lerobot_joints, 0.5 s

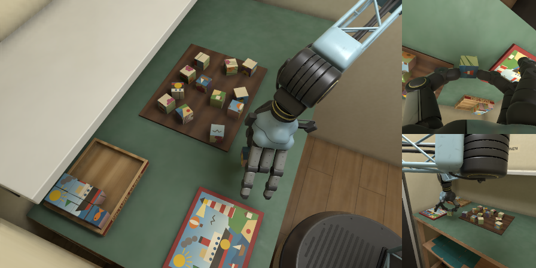R joints 55 90 76 132 -107 69 -44, 566 88 92, 17 15 -98, -56 83 3, 32, tips 0 -29 158, 30 110 168, 0 26 160, -30 116 164. Torso joints 621. Camera 482 459 738, 29 -45 -84, -83 -56 1
{"j1.pos": 54.9, "j2.pos": 89.7, "j3.pos": 76.0, "j4.pos": 131.6, "j5.pos": -107.1, "j6.pos": 69.1, "j7.pos": -44.0, "grip.pos": 21, "thumb_x.pos": 0.0, "thumb_y.pos": -29.4, "thumb_z.pos": 158.1, "index_x.pos": 30.3, "index_y.pos": 109.8, "index_z.pos": 167.6, "middle_x.pos": 0.0, "middle_y.pos": 25.7, "middle_z.pos": 160.0, "ring_x.pos": -30.3, "ring_y.pos": 116.4, "ring_z.pos": 164.2, "t1.pos": 620.7}

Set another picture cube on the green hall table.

{"j1.pos": 54.0, "j2.pos": 92.8, "j3.pos": 70.5, "j4.pos": 131.5, "j5.pos": -111.9, "j6.pos": 66.5, "j7.pos": -48.2, "grip.pos": 11, "thumb_x.pos": 0.0, "thumb_y.pos": -27.6, "thumb_z.pos": 157.5, "index_x.pos": 30.3, "index_y.pos": 109.8, "index_z.pos": 167.6, "middle_x.pos": 0.0, "middle_y.pos": 23.2, "middle_z.pos": 159.2, "ring_x.pos": -30.3, "ring_y.pos": 116.6, "ring_z.pos": 164.2, "t1.pos": 620.4}
